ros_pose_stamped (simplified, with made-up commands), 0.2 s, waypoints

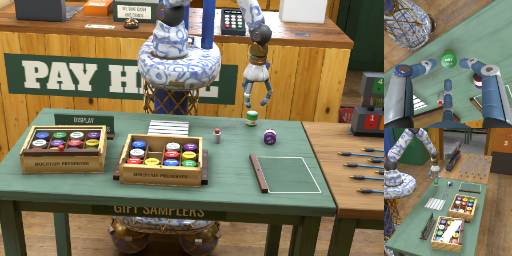R 316 325 95, -1 -1 -100, 87 49 -1, 52, tips 0 -34 146, 30 17 146, -29 17 146. Base. Camera 1962 109 760, -90 0 -43, -2 100 4
pose: {position: {x: 0.3162, y: 0.3250, z: 0.0948}, orientation: {x: -0.505, y: -0.863, z: 0.005, w: 0.003}}
gripper: {position: 0.0523}
thumb: {thumb_x: 0.0000, thumb_y: -0.0344, thumb_z: 0.1462}
index: {index_x: 0.0297, index_y: 0.0169, index_z: 0.1463}
middle: {middle_x: -0.0293, middle_y: 0.0169, middle_z: 0.1462}
base: {forward: 0.0000, left: 0.0000, turn_left: 0.000}

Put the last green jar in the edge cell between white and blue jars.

pose: {position: {x: 0.3168, y: 0.3271, z: 0.0855}, orientation: {x: -0.506, y: -0.863, z: 0.005, w: 0.003}}
gripper: {position: 0.0524}
thumb: {thumb_x: 0.0000, thumb_y: -0.0345, thumb_z: 0.1462}
index: {index_x: 0.0292, index_y: 0.0168, index_z: 0.1462}
middle: {middle_x: -0.0285, middle_y: 0.0165, middle_z: 0.1461}
base: {forward: 0.0000, left: -0.0001, turn_left: 0.000}
